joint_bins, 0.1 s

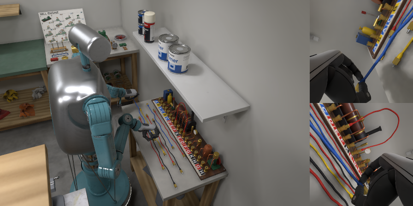R joints 3 20 -51 129 133 95 -139, 361 -171 66, 23 -42 -88, 96 -4 28, 0, tips 18 35 106, 19 56 108, 7 44 65. L joints 6 40 -51 135 146 93 -130, 365 244 68, 25 43 -87, -96 1 -27, 0, tips 18 -36 106, 18 -57 108, 6 -44 65. Torso joints 316. Base. Camera -11 -1004 1131, 31 70 -65, 93 -38 3

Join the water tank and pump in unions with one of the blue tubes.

128 128 128 128 128 128 128 0 128 128 128 128 128 128 128 128 128 128 128 128 128 128 128 128 0 128 128 128 128 128 128 128 128 128 128 131 147 128
